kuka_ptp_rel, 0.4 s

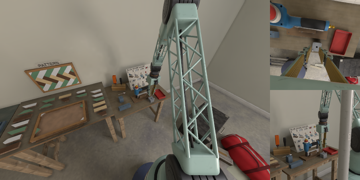R joints 18 46 108 0 25 -26, 744 -234 136, 1 0 -100, 14 -99 1, 38. Torso joints 150. Base. Head -18 41. Camera 60 184 867, 72 -23 -66, -30 -95 0

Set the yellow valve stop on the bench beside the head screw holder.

PTP_REL {A1 -2.84, A2 -5.90, A3 -0.57, A4 -0.04, A5 6.47, A6 2.87}
